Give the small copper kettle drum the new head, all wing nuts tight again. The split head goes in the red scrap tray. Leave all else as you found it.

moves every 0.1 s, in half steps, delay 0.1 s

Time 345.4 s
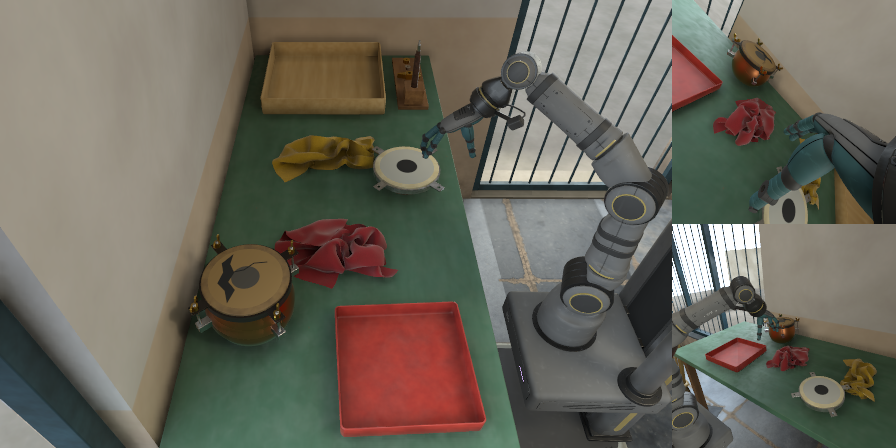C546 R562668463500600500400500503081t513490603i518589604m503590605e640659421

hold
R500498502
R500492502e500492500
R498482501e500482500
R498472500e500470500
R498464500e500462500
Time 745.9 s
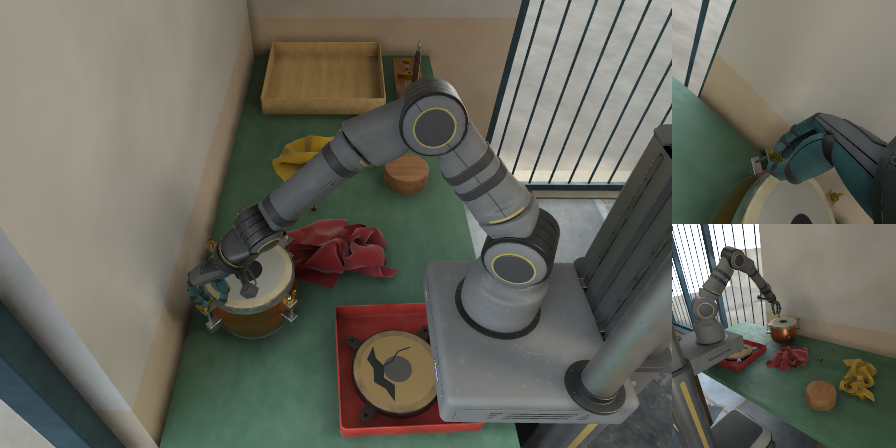C546 R445692386501600504401501486015t513525605i518553605m503553605e534604409

R492488508515358514500
R489492512512358519500
R487496513508356520500
R485502513505356522500
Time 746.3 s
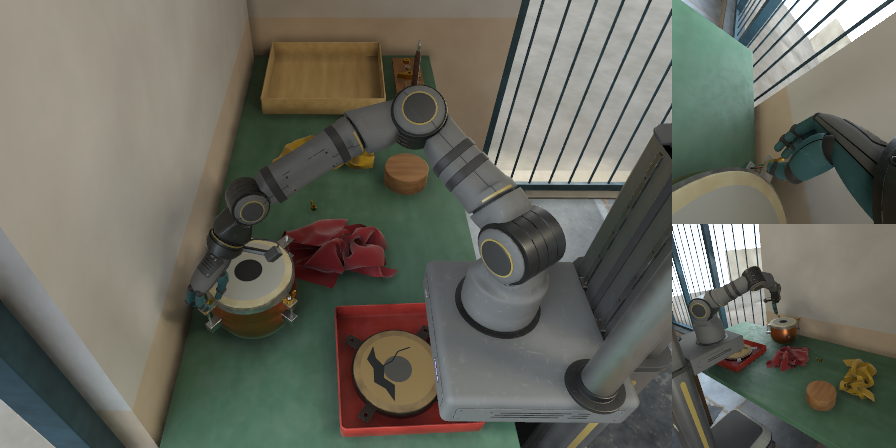C546 R444691387486598510446501416015t513525605i518553605m503553605e534631431

R485510511502370519500
R491528504499414512500
R496536499500474502500
R497528495500548492500e518494519
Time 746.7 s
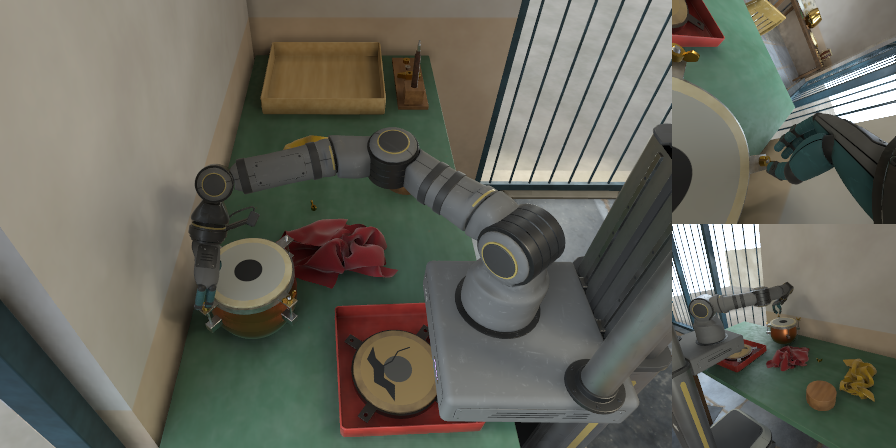C546 R441693388473596496513500401015t513525605i518553605m503553605e525644426

R495512495500604484500e541454534
R496500493494634480500e545416525
R496498493489642479500
R493500494484642482500
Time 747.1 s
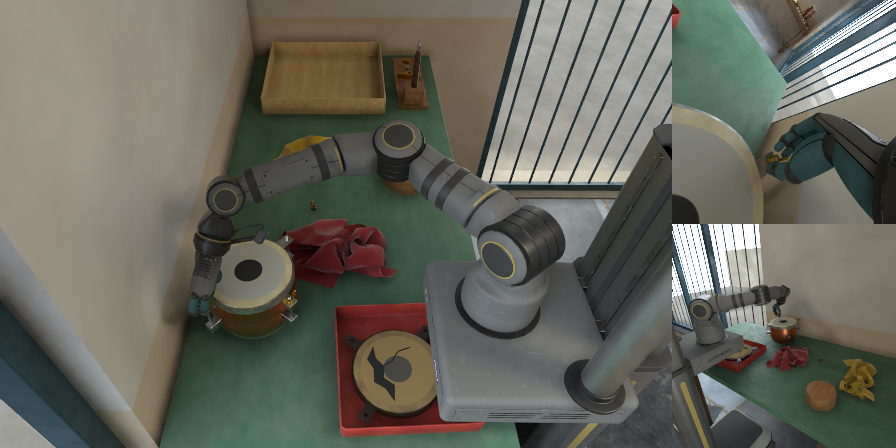C546 R440696388481598508465501406016t512525605i518553605m503554605e530637430

R495502497483640486500
R494502499481636492500
R493496503481634495500t502501500e483384329
R493490504479634501500t503501500m501499500
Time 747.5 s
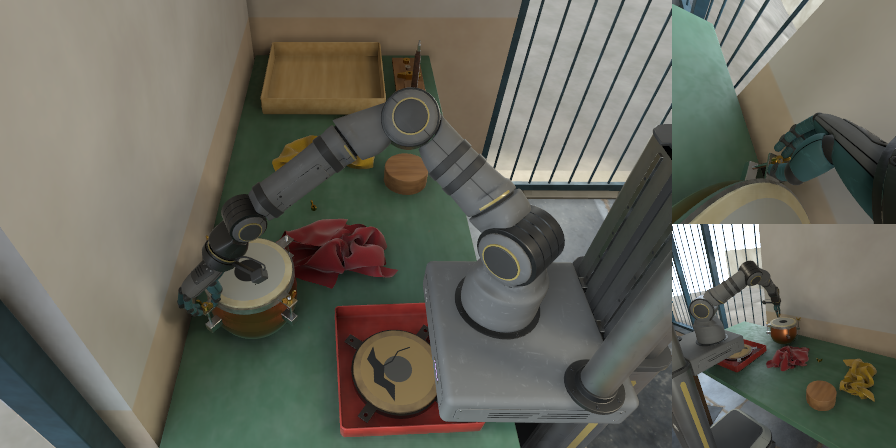C546 R440697387499600507407502464017t511524605i518553605m503554605e530612415

R492488508480634506500
R494488509481636510500e488484370
R494490509482640514500t502502499e484506402
R498492508486644517500e477524423
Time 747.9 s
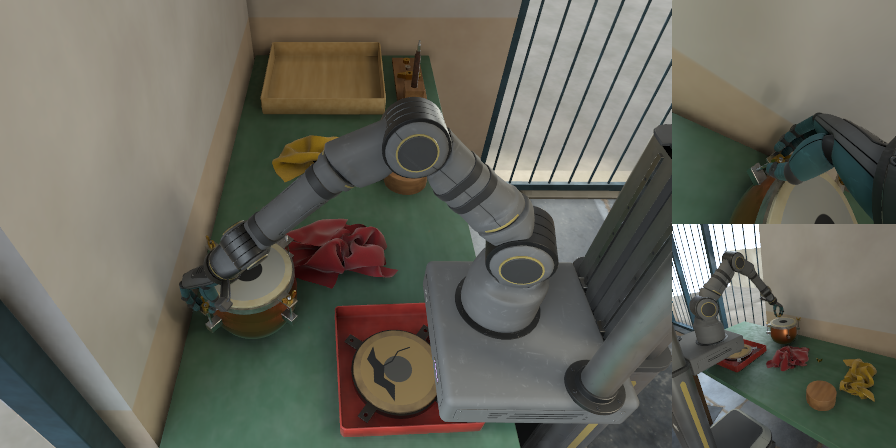C546 R439696387497600492414501552018t513524605i518553605m504555606e527603384

R501494504491646520500m499498499e467540433
R501496502495646521500
R504496501499644522500t501503499
R504490499500610516500t501503500m500498500
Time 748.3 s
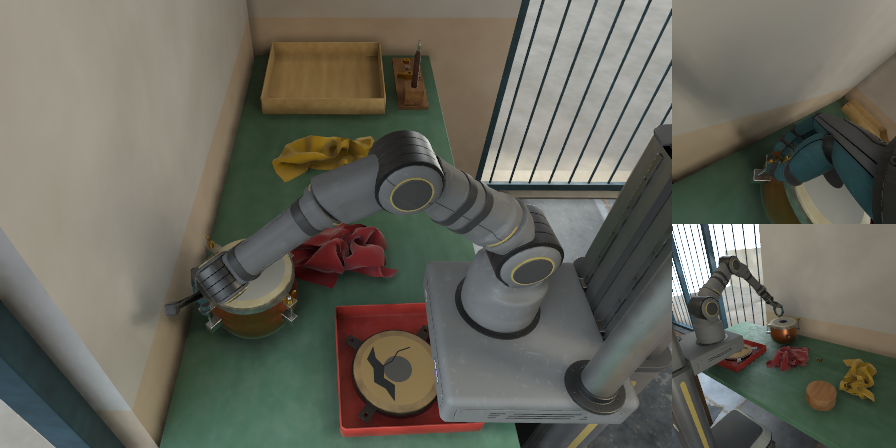C546 R439695388481598494475501597017t513524604i518553605m504554605e523608376

R502480499502562509500t501504500
R500474500502488499500
R498472501501424488500m500498499
R504480501502378482500
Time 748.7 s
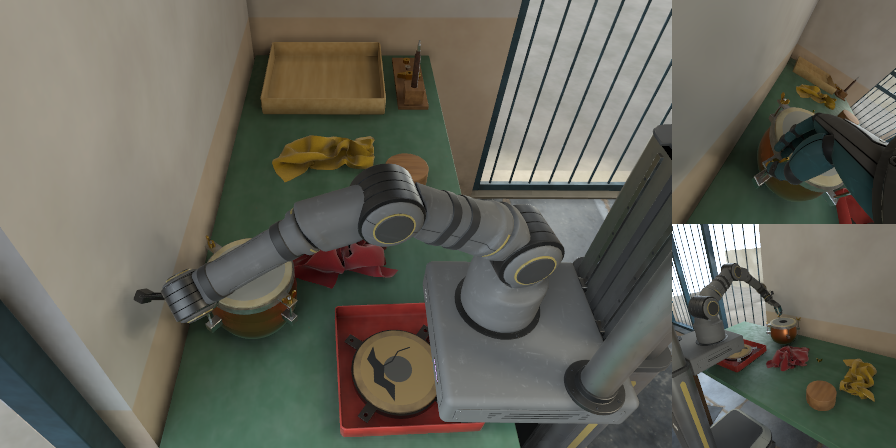C546 R438692388474597504513500599014t513526604i518553605m504553606e520612373

R513488499505360479500t500499500m500501500e559422553
R521496497511356480500t499498500e556436558
R524498495515356481500
R522500495516360485500
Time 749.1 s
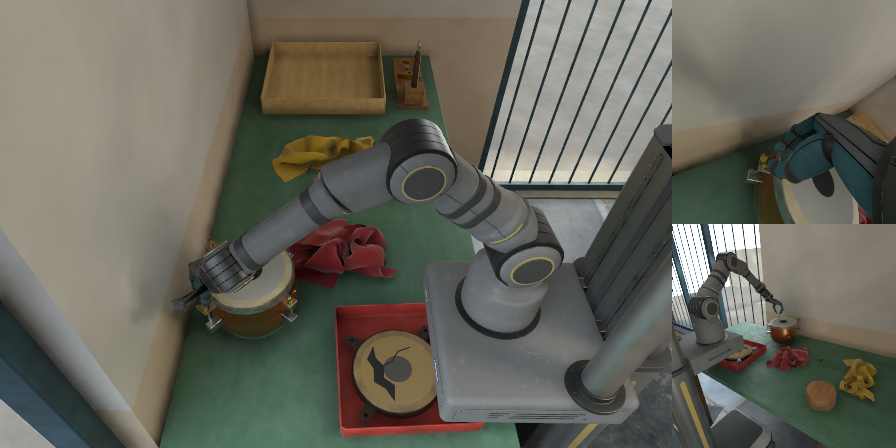C546 R441691388490599492435499576015t513526604i518553605m504553605e530600382

R515502495517364490500
R511504496518366494500
R509504498519364498500
R504498499519362505500
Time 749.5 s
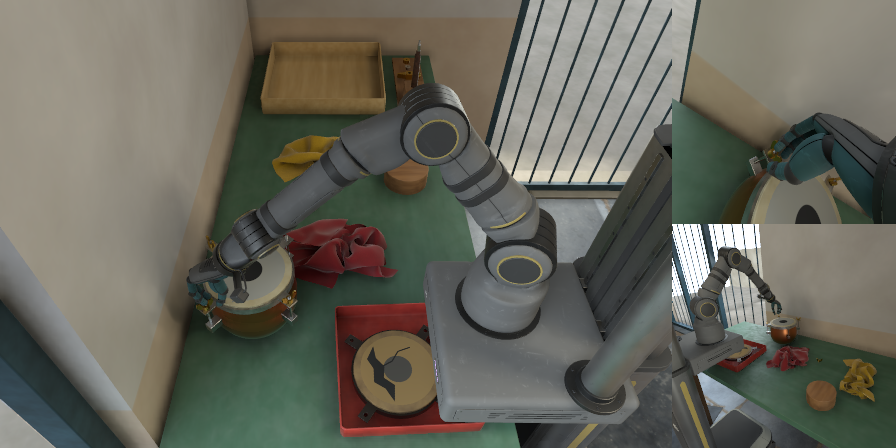C546 R445692387501600501400501503015t513525604i518553605m504553605e534600402

R498492501516360510500
R492488506515358516500
R487492511512356519500
R485496513508356520500
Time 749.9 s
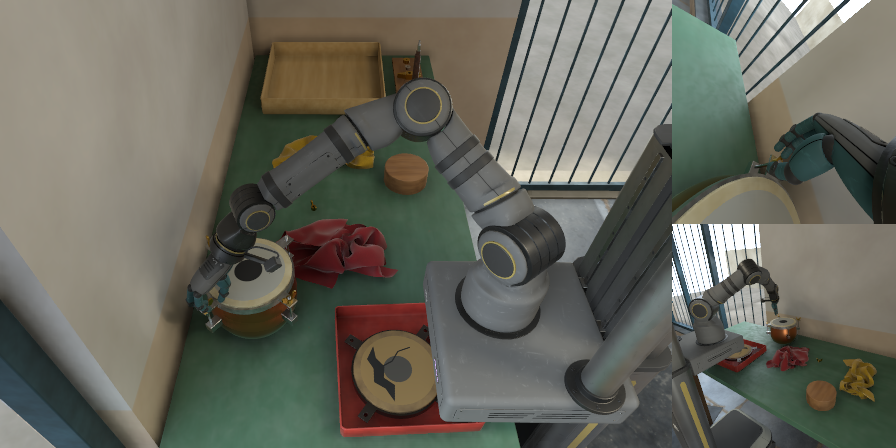C546 R444691387490599511433501426015t513525604i518553605m504553605e535625429

R483502512505356522500
R488512509502378519500
R492530506500424510500e453562462
R498536501e476542480
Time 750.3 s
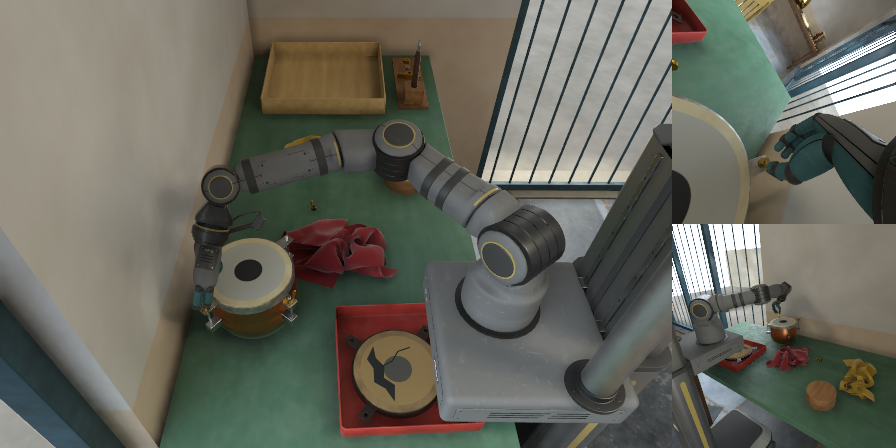C546 R441691388474596500501500400015t513525604i518553605m504553605e527640428

R500526500500494500500e491520494
Re498502500
hold
hold
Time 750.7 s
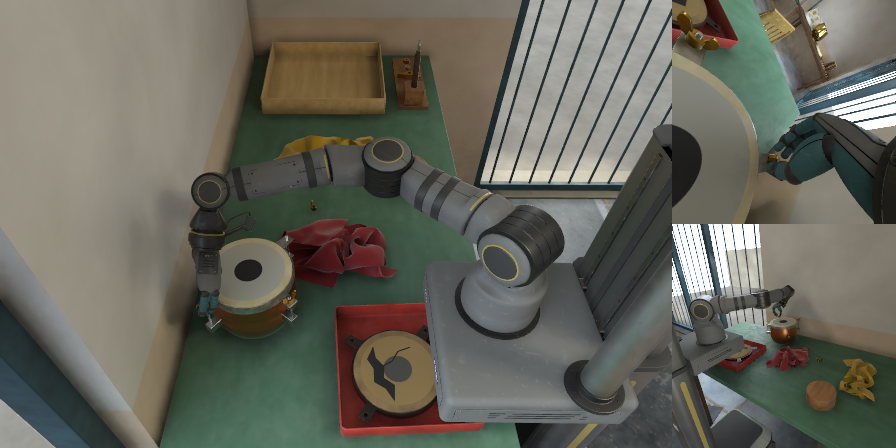C546 R441696388473596496514500401015t513525604i518553605m504553605e524645425

hold
R499498498500548492500
R495498495500598484500
R496498493495634478500
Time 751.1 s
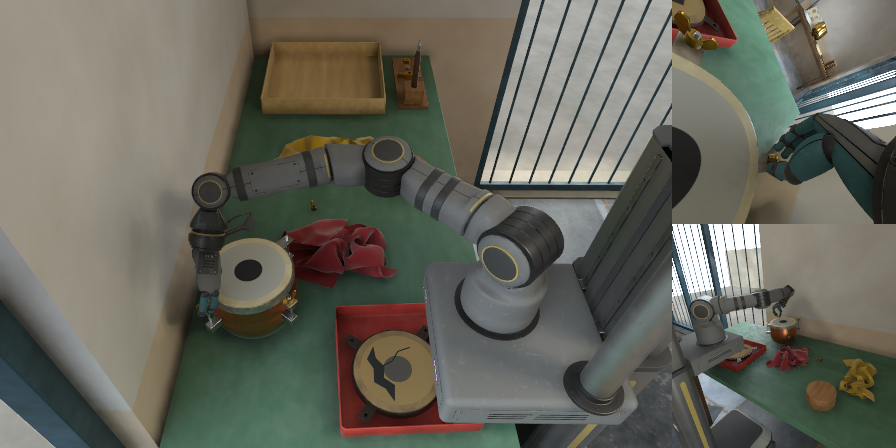C546 R440696388475597500500500400015t513525604i518553605m504553605e527641428

R496498493491642479500
R493500494486644482500e518364451
R495502497483644486500
R494502499480644491500
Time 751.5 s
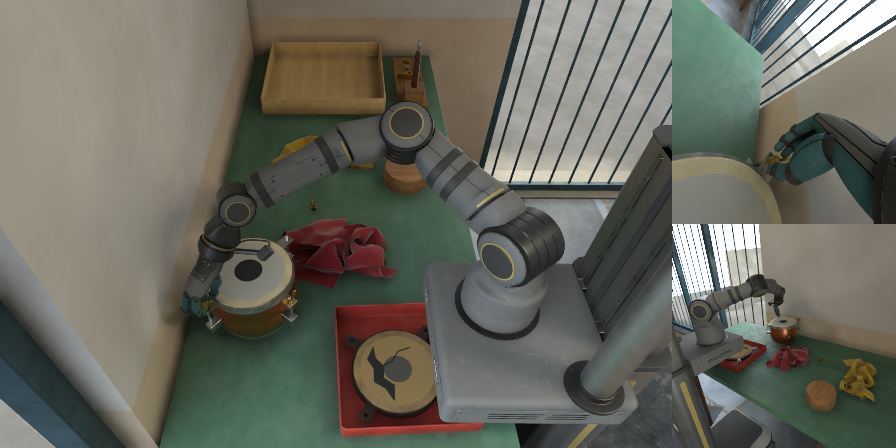C546 R440696387493599510424501435017t511524604i518553605m504554605e531619422

R493498503479640495500t502501500
R493492504479638501500
R492486508480636506500
R494486509481638510500t502502500e491486356
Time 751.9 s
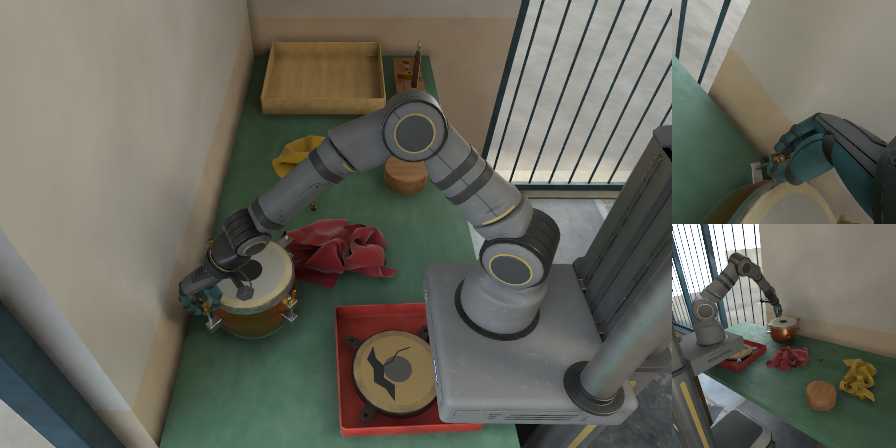C546 R440697387502600498401502513017t512524605i518553605m504555606e528603390

R496488509482642514500m500498499e487510390
R498494508486644517500e479526413
R501496506491646520500m500497499e470544425
R501496502495646521500
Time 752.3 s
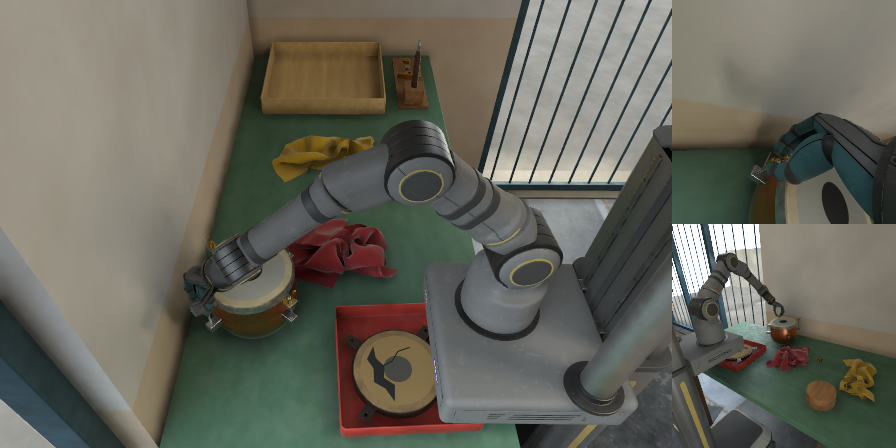C546 R439696388488599490445501583017t513524605i518553605m504554605e525606374

R504498501499644522500t501503499m499498499
R504492499502610517500
R502482499
R500474500500488498500t502503499
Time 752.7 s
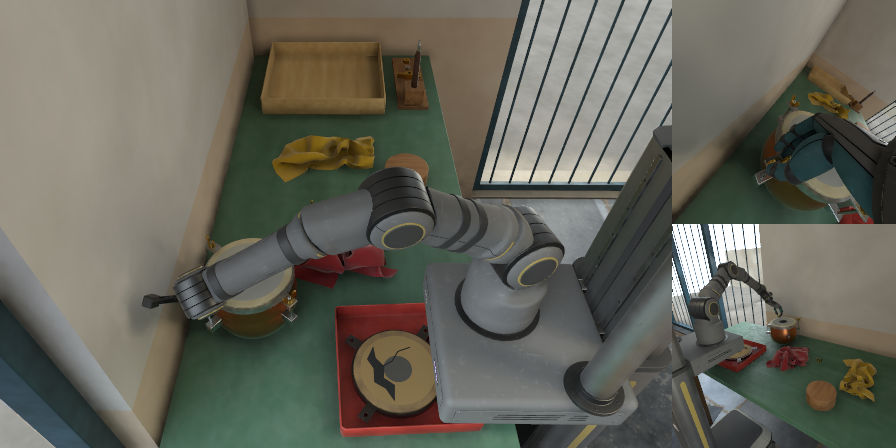C546 R439695389474596505519500598016t512525604i518553605m503553605e519617367

R500472502499422487500
R506480501503378480500m501499500
R516488500505360479500t499499500m501501500
R524496495511356480500t499498501m501501501
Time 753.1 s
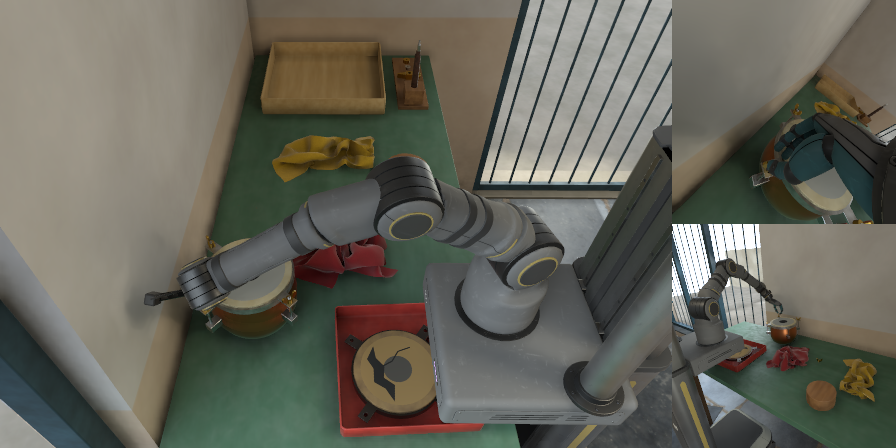C546 R439691388481598495474500597013t514527604i518553605m503552605e527605372

R528500494512356482500
R524500493515362487500
R518502494517372490500
R513502497518380494500
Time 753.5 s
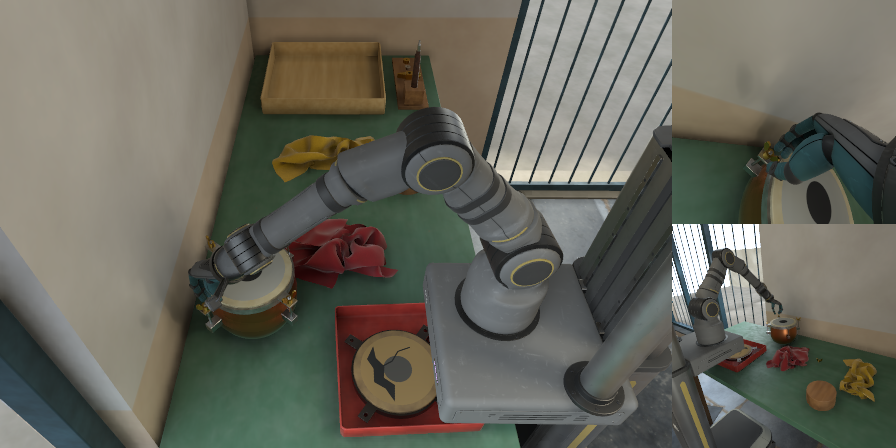C546 R444691387496600493414500552016t513525605i518553605m504553605e533599381

R509502498517380498500e513530661
R506500499516378502500e515564689
R500494500515370508500
R493490503516364512500
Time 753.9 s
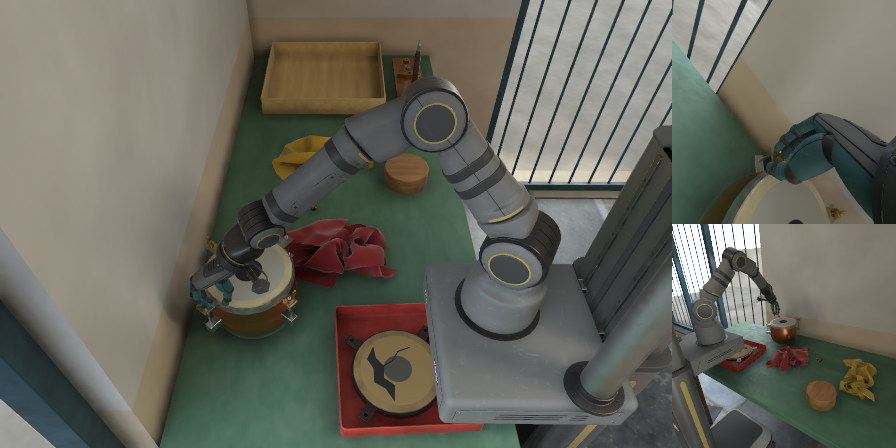C546 R446693386500600507404502470016t513525605i518553605m504553605e536606414

R486490509512358517500
R481494512510356519500
R480500516506356520500
R480504514503362521500
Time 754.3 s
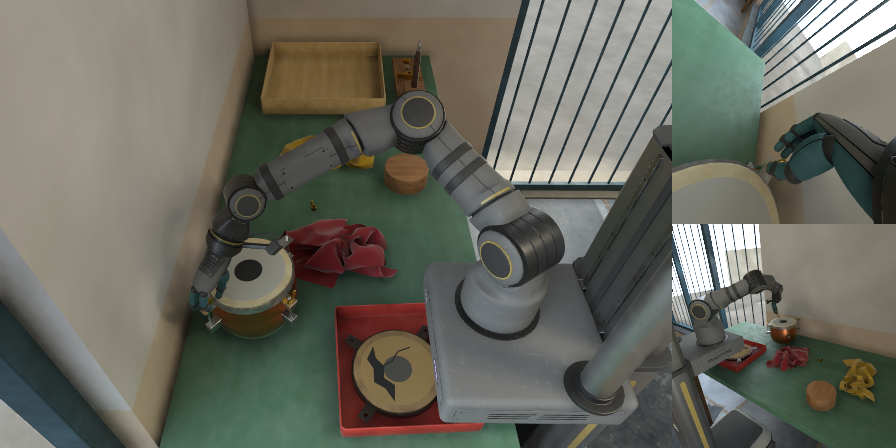C546 R443691387483598508460501408016t513525605i518553605m504553605e532634430

R486520507500400516500
R493536503498452508500
R497532497499528494500
R497516495499590485500e538460532
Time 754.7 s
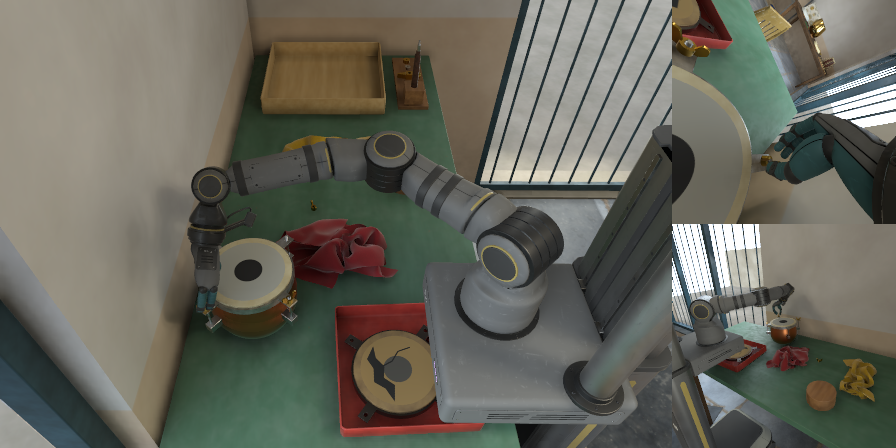C546 R441695388473596496513500401016t513525605i518553605m504553605e525643426

R496502493497630479500e547420528
R496498491492642480500
R494500492486644482500
R493502494483644486500
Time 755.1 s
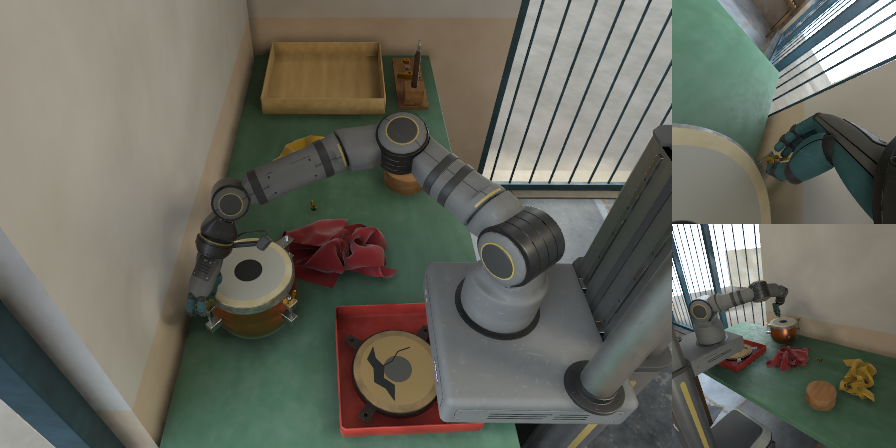C546 R440696387488599510442501418017t512524605i518553605m504554606e531626426

R494502499480644489500m499499499
R493498503479642493500t502502499
R492490506479638501500
R492486508480636506500t502503499e492458324
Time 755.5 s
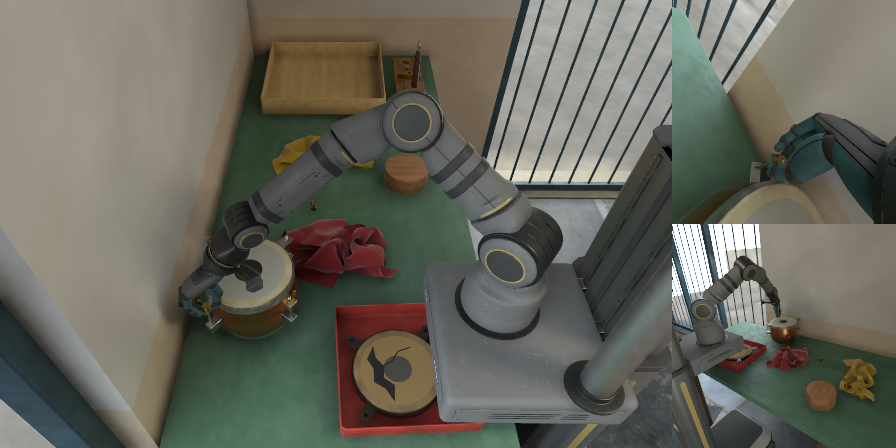C546 R440698387502600502400502490017t512524605i518553605m503554605e528605398

R494486509481638512500m500500501e494486351
R496488509482642514500
R498490510486644517500
R500494508489646520500m500498499
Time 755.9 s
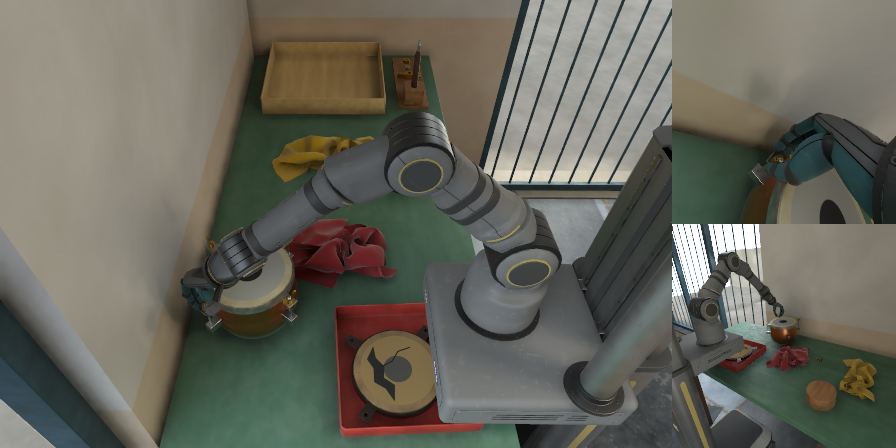C546 R439696387495600491419501559017t513525604i518553605m503555606e527603380

R501496504494646523500
R503496503498646524500m500498499
R504496499502616519500t501503500
R502498499502568511500
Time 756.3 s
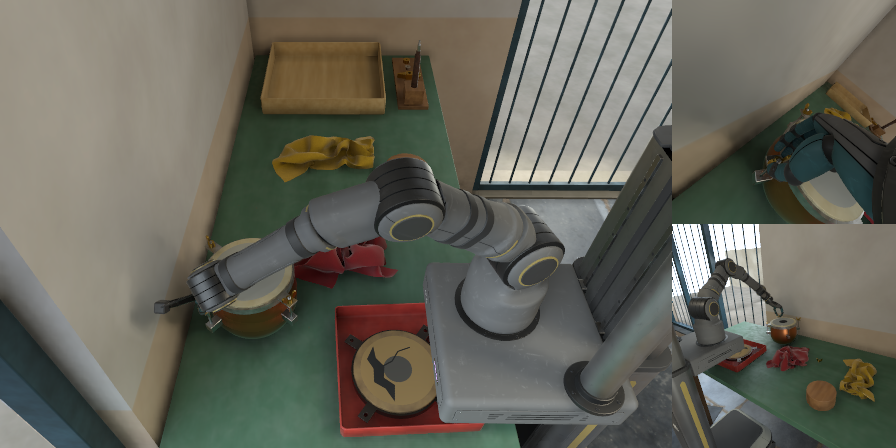C546 R439696388477597498494500600017t512524604i518553605m503554605e522612367

hold
Rm501498499
hold
Rm500497499
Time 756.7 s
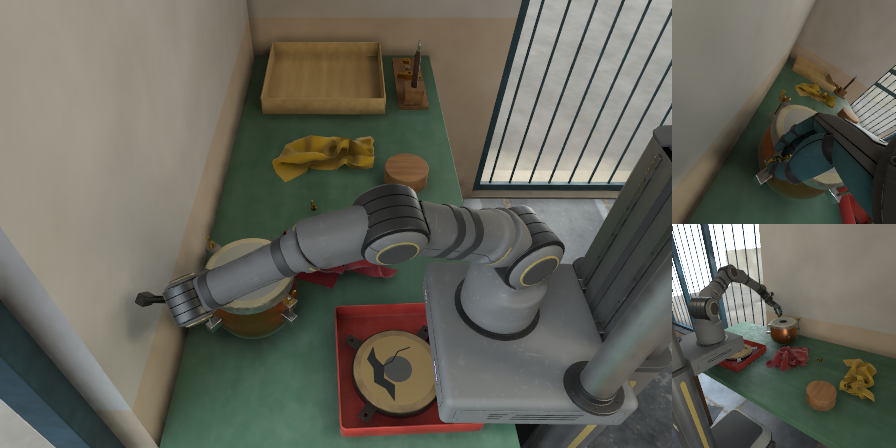C546 R439696388473596506523500597016t512526604i518553605m504554605e519618365

hold
Rm500498500
R500492502t501501500i500499500m500498500
R501482502
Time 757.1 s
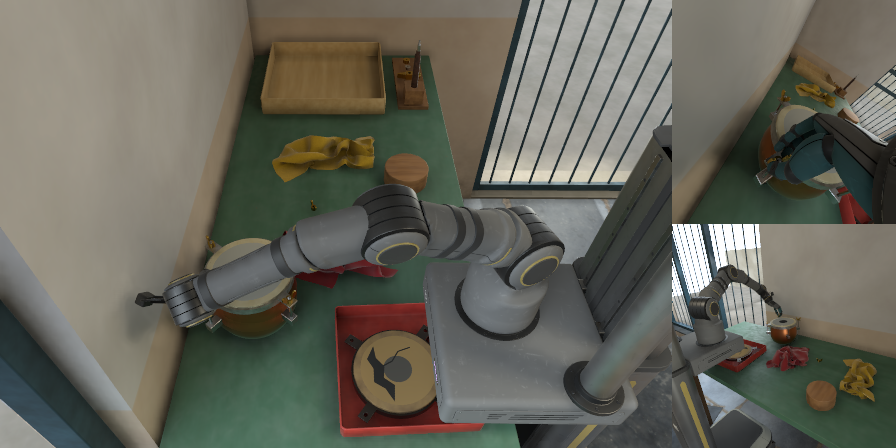C546 R439696388473596506523500597015t512526604i518553605m504554605e519618365

R499474504499470494500m500497499
R497472503499424487500
R503478503502382482500
R515488499505362479500m500501500e559416553
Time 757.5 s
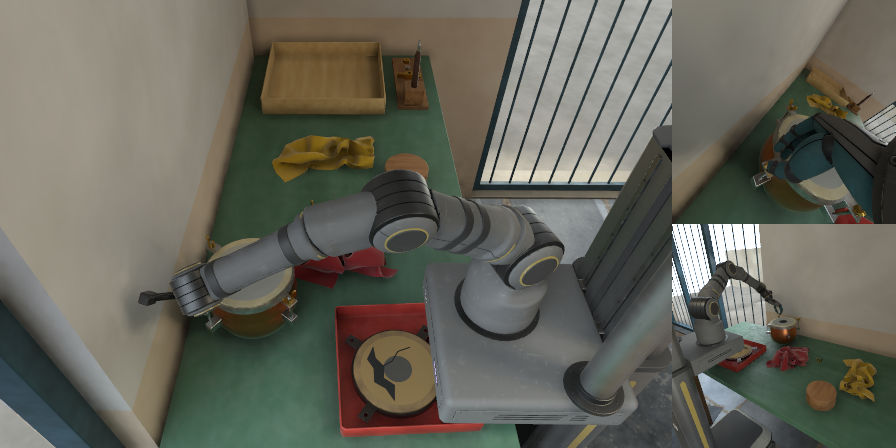C546 R438692388477597499497500600013t513526605i518552605m504551605e521613366

R526496496509356480500t499500500
R528498494513356480500
R524500495516362485500
R517500496517372490500
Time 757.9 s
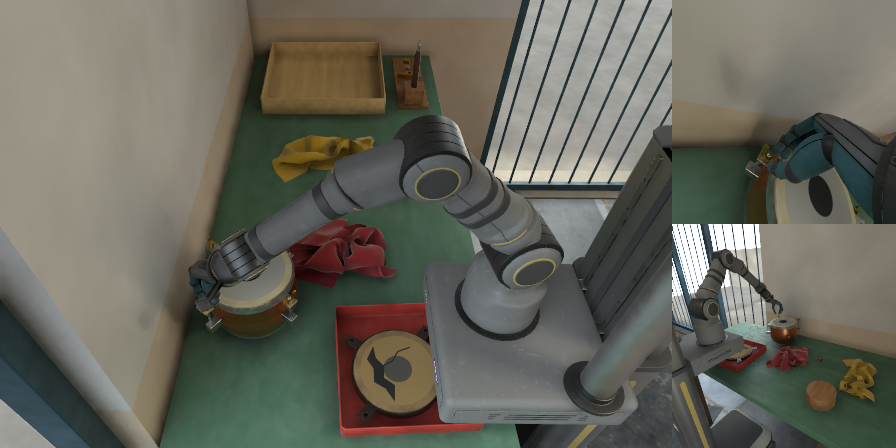C546 R444691387496600494416500554014t513526605i518552605m504553605e533599379

R513502497516380493500
R509502498515382497500
R506500499516382502500
R500496500515374506500
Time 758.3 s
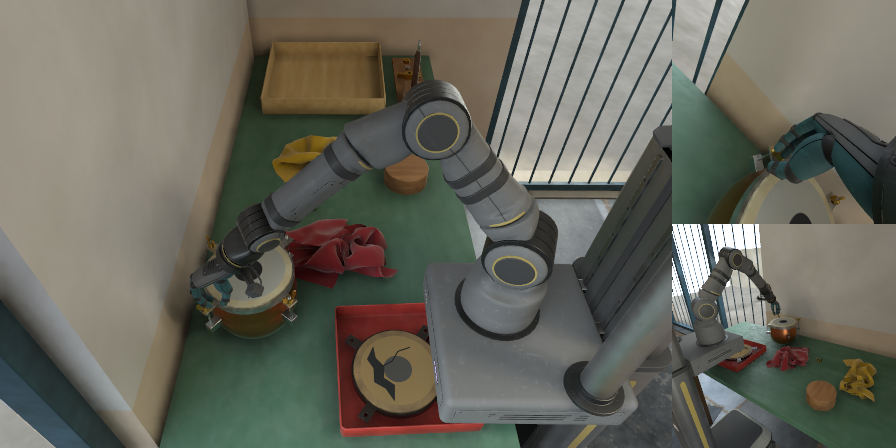C546 R446692387501600503400501492014t512526605i518552605m504553605e535599395

R495492503516366510500e510634683
R488490507513360515500
R482492514510358519500
R480498516506358520500
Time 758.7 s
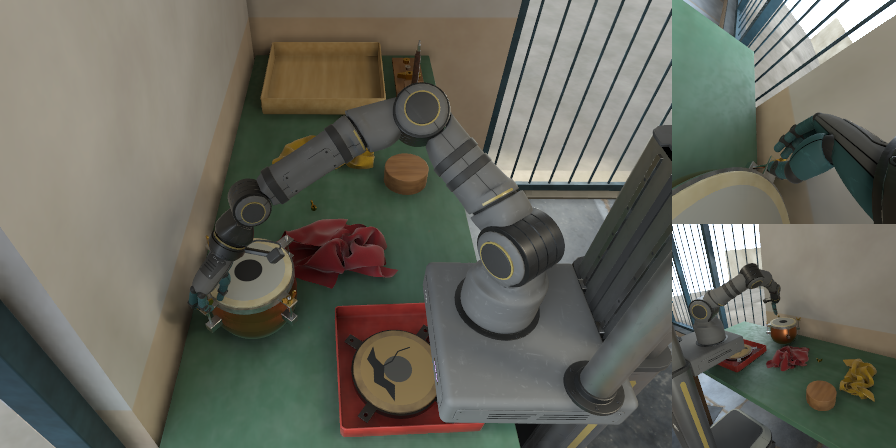C546 R444691387486598510446501416014t512526605i518552605m504553605e535625429

R478504513503358521500
R484518508500390516500
R493534504
R498532500499508498500
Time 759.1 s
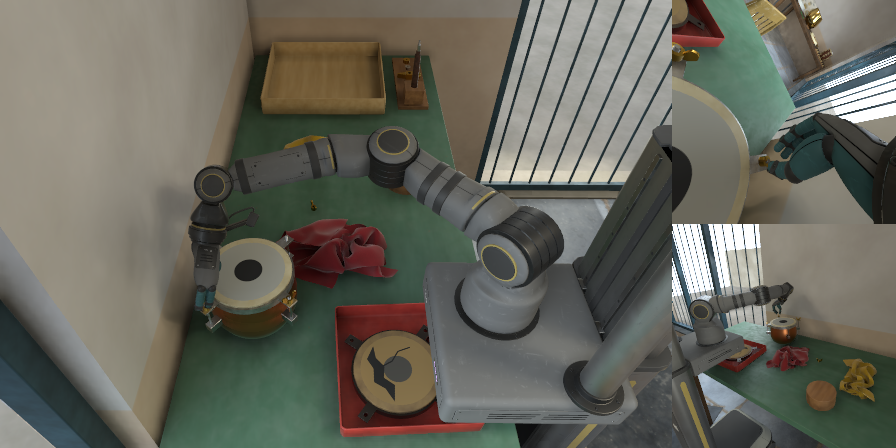C546 R441693388473596496513500401014t512526605i518552605m504553605e525642425

R499520496500566490500e530478528
R496504493498604483500e542446531
R496498491494618482500
R495498495490622483500
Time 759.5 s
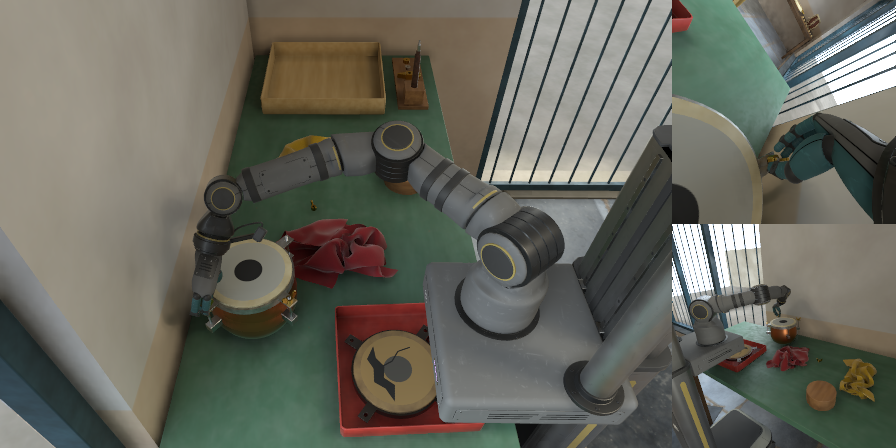C546 R440696388480598506472500404014t512526605i518552605m504553605e528639429

R495498497489622485500t501500500
R495500497485622486500m499499500
R494500499484622490500
R494500501481622493500
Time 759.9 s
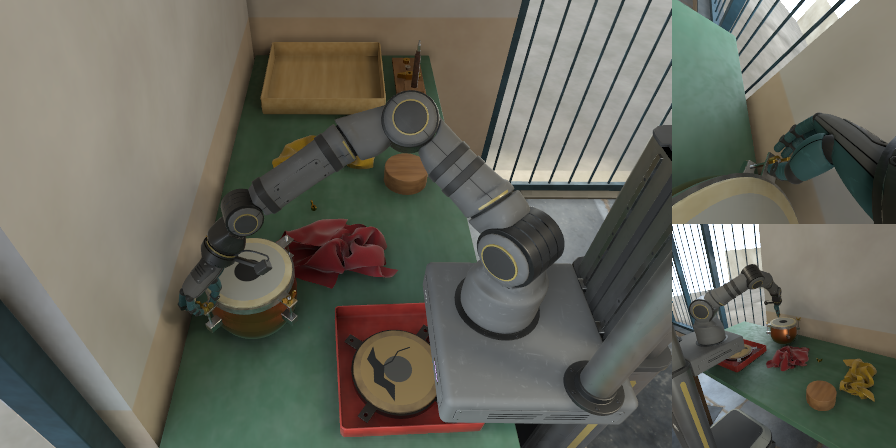C546 R440697387498600507410501456016t511525605i518552605m503553605e531614416

R493496503482622498500t502502499
R493492504484616500500
R495488505485606505500t502502499e493474363
R495490505488594505500
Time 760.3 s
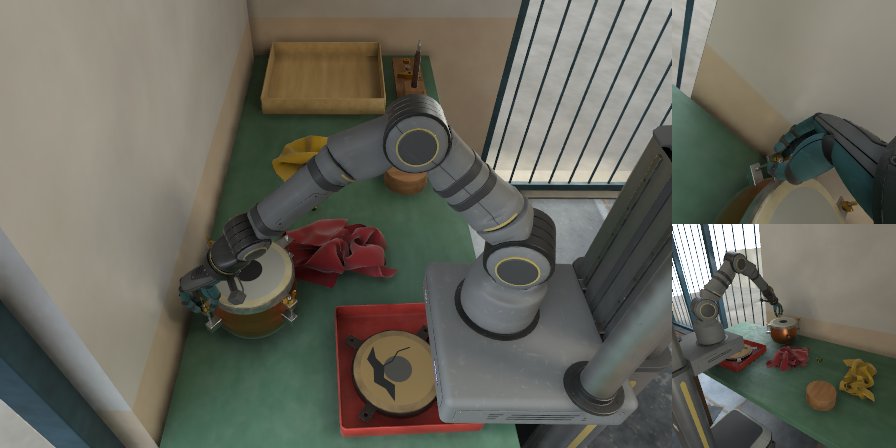C546 R439697387501600497402501517015t512525604i518552605m503554606e529604394

R497494505490586508500t502502500m501498500
R497496503495562505500t502500500
R500498502497534503500t501509498i499495499m500496499
R500500500500512500500t502518494i499490496m500494497
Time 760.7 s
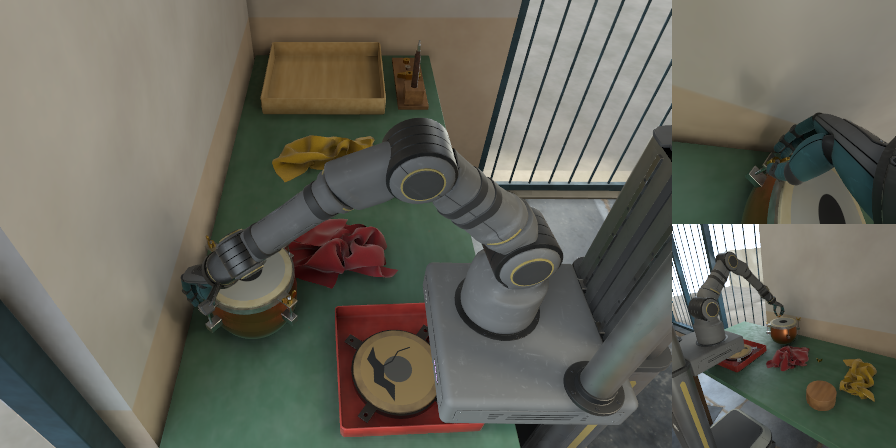C546 R439695388494599492421500561015t513525604i518552605m504553606e528603378

Rt502520493i499489496m500494497
Rt501509497i500497499m500497498
Rt501501500i500503502m500499500
Rm500499500
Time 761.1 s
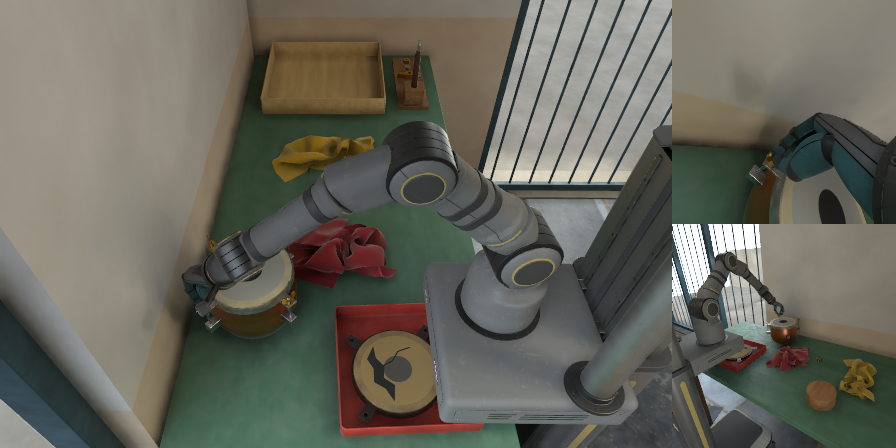C546 R439695388494600492422500562000t512537601i517545603m503550604e528603377

Rt501495502i500504501
R498500500497524503500t501495502i500502501m500499500
R498502501494558507500t501495502
R500502502494564507500i501501501
